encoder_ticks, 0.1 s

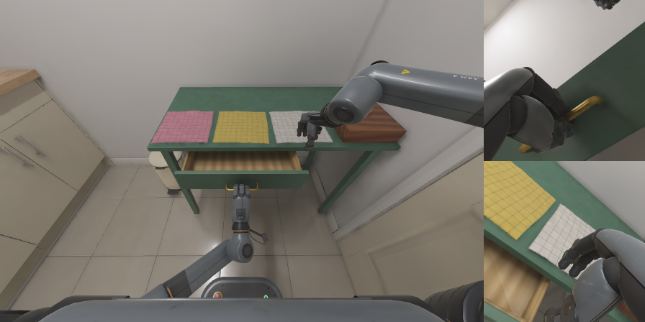R joints 86 89 -81 113 -104 57 -129, 552 -218 914, 0 1 -100, 100 -1 0, 54, tips 17 11 123, 27 82 125, 6 82 124, -13 41 66. L joints -2 13 -51 78 -119 -64 130, 481 -12 705, 94 0 -33, -33 -1 -94, 0, tips 17 -44 122, 24 -54 124, 6 -51 124, -14 -58 120. Torso joints 533. Base. Head 0 49. Camera 131 -1 1285, 66 0 -75, 0 -100 0
3021,3066,1127,3333,867,2698,575,54,17,11,123,27,82,125,6,82,124,-13,41,66,2021,2197,1463,2937,693,1325,3522,0,17,-44,122,24,-54,124,6,-51,124,-14,-58,120,533,0,0,2048,2048,2603

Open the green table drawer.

3023,3070,1128,3339,866,2699,578,55,17,11,123,27,82,124,6,82,124,-13,41,66,2004,2205,1454,2957,686,1313,3514,0,22,-74,104,22,-34,114,6,-42,119,-14,-54,119,533,0,0,2048,2046,2603
